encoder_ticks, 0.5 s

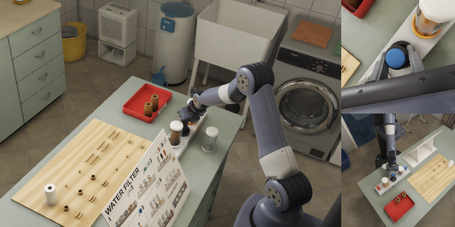R joints 36 51 81 -1 20 1, 546 -350 103, 38 -28 -88, -59 -81 0, 36. Torso joints 592. Base. Camera 155 884 1198, 27 -72 -64, -90 -43 10
2455,2630,2970,2041,2273,2060,36,592,0,0,2048

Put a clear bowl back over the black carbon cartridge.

2455,2631,2971,2041,2271,2060,57,592,0,0,2048
